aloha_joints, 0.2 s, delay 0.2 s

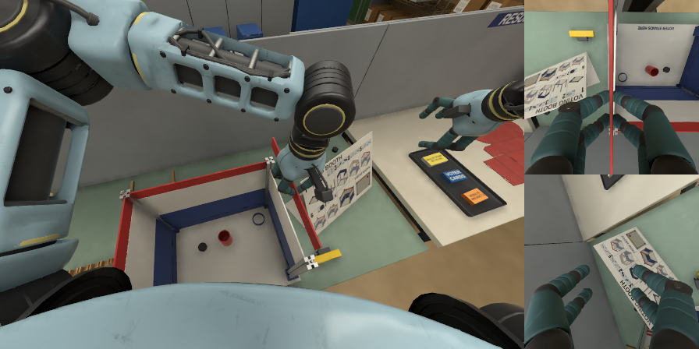R joints 113 89 -96 119 -101 79 32, 488 -398 478, 52 -7 -85, -85 0 -52, 56, tips 19 -37 131, 19 36 131, -19 36 131, -19 -36 131. L joints 118 8 -99 107 111 -80 26, 335 -53 430, 7 2 -100, -35 94 0, 0, tips 19 6 130, 19 -7 131, -19 -6 131, -19 7 130. Torso joints 810. Base. Camera 124 3 778, 55 4 -83, 7 -100 0
[2.052, 0.135, -1.723, 1.871, 1.941, -1.393, 0.448, 0.00, 0.019, 0.006, 0.130, 0.019, -0.007, 0.131, -0.019, -0.006, 0.131, -0.019, 0.007, 0.130, 1.967, 1.545, -1.680, 2.077, -1.770, 1.379, 0.560, 0.51, 0.019, -0.037, 0.131, 0.019, 0.036, 0.131, -0.019, 0.036, 0.131, -0.019, -0.036, 0.131, 0.810, 0.000, 0.000, 0.000]

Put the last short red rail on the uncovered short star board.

[2.019, 0.137, -1.762, 1.897, 1.893, -1.354, 0.465, 0.00, 0.019, -0.018, 0.115, 0.019, 0.032, 0.099, -0.019, 0.031, 0.099, -0.019, -0.029, 0.101, 1.967, 1.545, -1.680, 2.077, -1.770, 1.378, 0.560, 0.51, 0.019, -0.037, 0.131, 0.019, 0.037, 0.131, -0.019, 0.037, 0.131, -0.019, -0.037, 0.131, 0.810, 0.000, 0.000, 0.000]
